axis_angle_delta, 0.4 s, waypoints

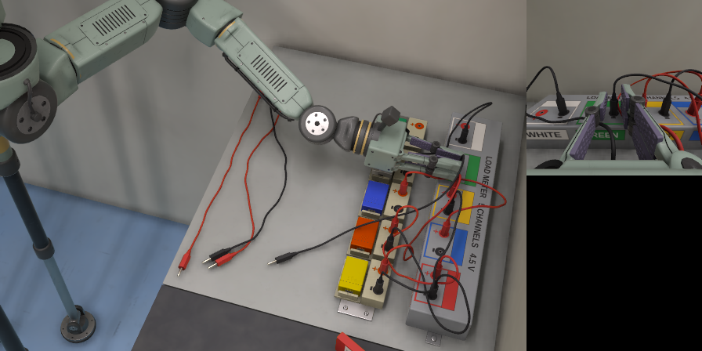R 968 -21 86, 94 -32 -8, -32 -95 0, 22. Base. Camera 621 -873 1084, 1 64 -77, 100 -2 -1

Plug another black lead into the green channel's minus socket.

position: -3.0 1.0 1.5; rotation: -0.93 0.36 0.09 0.3
base: 0.0 0.0 0.0
